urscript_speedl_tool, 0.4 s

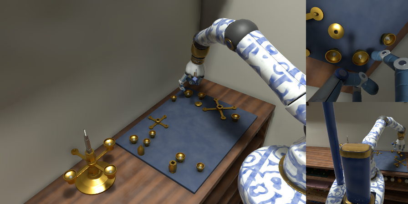R 159 731 1085, -11 99 10, -76 -15 63, 55, tips 0 27 104, 34 20 147, -34 20 147. Base. Camera 802, -2 60 80, 100 3 0

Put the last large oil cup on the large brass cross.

speedl(in_tool([0.000, -0.009, 0.069, 0.00, 0.00, 0.00]), a=5)
rq_move(156)
set_thumb([0.000, 0.000, -0.009])
set_index([0.000, 0.000, 0.000])
set_middle([0.000, 0.000, 0.000])
set_base([0.000, 0.000, 0.000])
